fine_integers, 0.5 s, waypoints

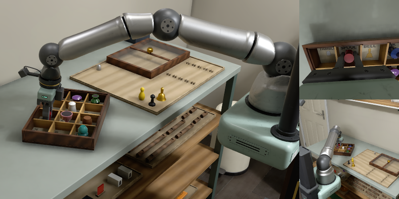R 621 448 30, 7 4 -100, 50 -86 0, 27. Camera -344 1392 834, 46 -75 -47, -83 -56 8
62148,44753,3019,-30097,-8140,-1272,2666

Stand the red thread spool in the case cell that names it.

62139,44749,2958,-30116,-8147,-1230,3766
